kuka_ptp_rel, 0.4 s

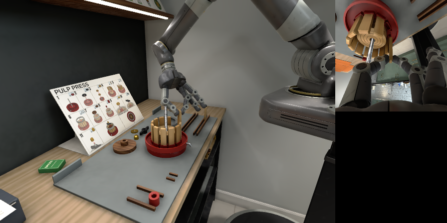R joints -46 38 -27 100 8 92 85, 424 279 167, -51 15 -85, -34 -94 5, 3, tips 0 -16 175, 30 99 175, 0 11 178, -30 99 175. Torso joints 797. Base. Camera -89 778 429, 71 -61 -35, -65 -76 -2

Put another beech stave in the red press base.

PTP_REL {A1 -0.08, A2 1.73, A3 0.70, A4 -0.56, A5 0.99, A6 -1.28, A7 -0.32}
GRIP(0.0)
